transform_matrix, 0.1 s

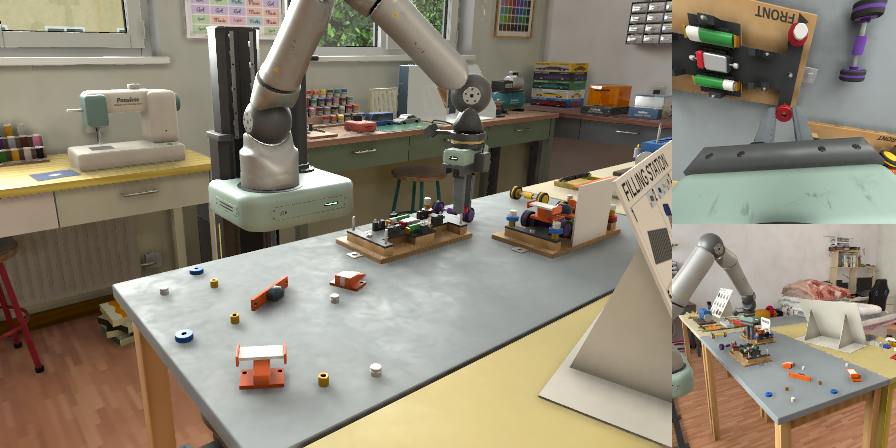R 488 202 72, 0 0 -100, -27 96 0, 23. Camera 1189 -623 373, -77 56 -31, 58 81 0
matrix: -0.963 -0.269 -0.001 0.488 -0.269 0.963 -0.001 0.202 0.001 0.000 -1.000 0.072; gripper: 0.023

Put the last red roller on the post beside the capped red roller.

matrix: -0.963 -0.269 -0.001 0.488 -0.269 0.963 -0.001 0.202 0.001 -0.001 -1.000 0.062; gripper: 0.000
